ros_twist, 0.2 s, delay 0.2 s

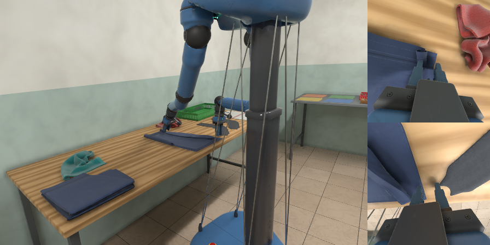R 322 -188 26, -1 8 -100, 17 -98 -8, 29. L 685 -2 28, 54 -6 -84, 13 -98 15, 29. Base. Camera -656 918 505, 75 -61 -26, -64 -76 -5

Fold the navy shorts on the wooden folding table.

right_twist: {linear: {x: 0.035, y: -0.001, z: 0.065}, angular: {x: -0.12, y: -0.01, z: 0.00}}
right_gripper: {position: 0.033}
left_twist: {linear: {x: -0.038, y: -0.018, z: 0.058}, angular: {x: 0.01, y: 0.10, z: 0.00}}
left_gripper: {position: 0.033}
cmd_vel: {linear: {x: 0.000, y: 0.000}, angular: {z: 0.00}}
